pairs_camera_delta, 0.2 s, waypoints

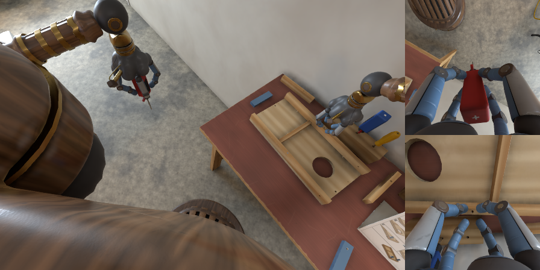R 582 -45 898, 1 44 90, 20 -88 42, 36, tips 0 -28 178, 27 -2 178, -1 27 178, -28 2 178. L -232 -180 752, 1 45 89, -90 39 -19, 48, tips 0 32 178, 28 -4 176, -7 -35 178, -39 4 179. Base. Camera 877, 0 -44 -90

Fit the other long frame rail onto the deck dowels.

R: position x=-7 y=-9 z=+4 grip=-4 thumb thumb_x=+0 thumb_y=+3 thumb_z=+1 index index_x=-3 index_y=+1 index_z=+1 middle middle_x=+1 middle_y=-3 middle_z=+1 ring ring_x=+4 ring_y=-2 ring_z=+1 | L: position x=+0 y=+0 z=-1 rotation rx=+0.1 ry=+0.0 rz=+0.0 grip=-15 thumb thumb_x=+2 thumb_y=-25 thumb_z=-14 index index_x=-32 index_y=+2 index_z=-20 middle middle_x=+2 middle_y=+36 middle_z=-19 ring ring_x=+43 ring_y=+1 ring_z=-26 | base forward=+0 left=+0 turn_left=+0.0
